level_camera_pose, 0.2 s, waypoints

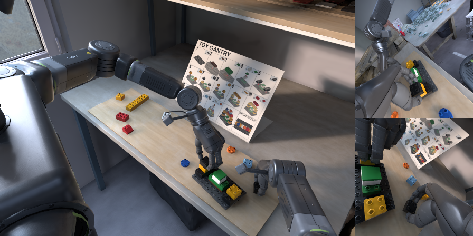R 266 675 484, 0 100 1, 19 -1 98, 34, tips 16 22 125, 23 71 126, 6 71 125, -10 40 67, -21 39 60. L 96 634 551, 2 100 1, -62 1 79, 34, tips 14 -20 124, 24 -69 125, 6 -69 125, -10 -43 56, -22 -42 51. Base. Camera 705, 0 63 78, 100 0 0
R566669371500600501519499598034t500500500i500500500m500500500r500500500l500500500 L524658388502600501438501579034t500500500i500500500m500500500r500500500l500500500 B500500500

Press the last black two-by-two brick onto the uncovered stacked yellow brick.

R566669371500600501519499598026t499505500i500494500m500495500 L521652392502600501433501574054t501507500i500489500m500488500r500502505l500502505
